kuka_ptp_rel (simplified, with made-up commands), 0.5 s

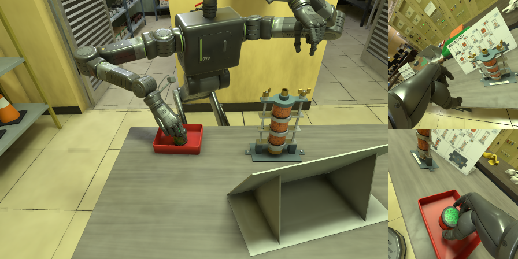R joints 81 87 -84 129 -107 43 -143, 410 -269 48, -7 25 -97, 96 26 0, 49, tips 16 3 125, 15 90 126, 6 44 72, -10 40 62, -22 39 56. L joints 104 46 -51 121 68 -109 62, 474 191 321, 17 0 -99, -99 -2 -17, 33, tips 15 -14 124, 15 -80 125, 6 -43 74, -10 -40 66, -22 -39 59. Torso joints 181. Base. Camera 1150 -392 638, -77 19 -61, 29 95 -7

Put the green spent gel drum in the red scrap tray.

R: PTP_REL {A1 8.11, A2 2.22, A3 10.35, A4 2.52, A5 14.13, A6 13.34, A7 -2.21}
R: GRIP(49.2)
R: SET_ring({ring_x 0.1, ring_y -0.3, ring_z 3.0})
R: SET_little({little_x 0.4, little_y -0.3, little_z 2.7})
L: GRIP(33.4)
